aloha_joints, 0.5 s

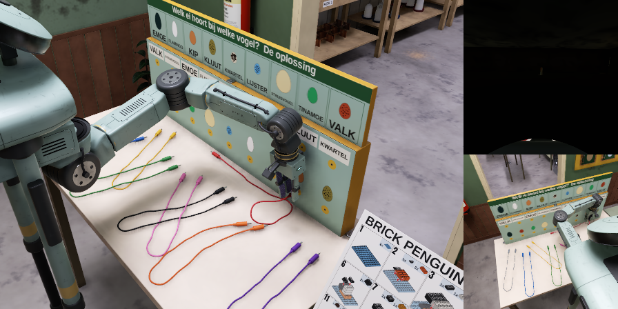R joints -12 104 90 92 -94 -88 -81, 714 -311 73, 17 0 -98, 2 -100 0, 26. Torso joints 604. Base. Camera -58 -990 922, 52 63 -58, 77 -64 0
[-0.208, 1.808, 1.565, 1.605, -1.637, -1.539, -1.418, 0.21, 0.604, 0.000, 0.000, 0.000]

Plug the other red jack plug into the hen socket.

[-0.369, 1.861, 1.504, 1.739, -1.711, -1.565, -1.572, 0.21, 0.602, 0.000, 0.000, 0.000]
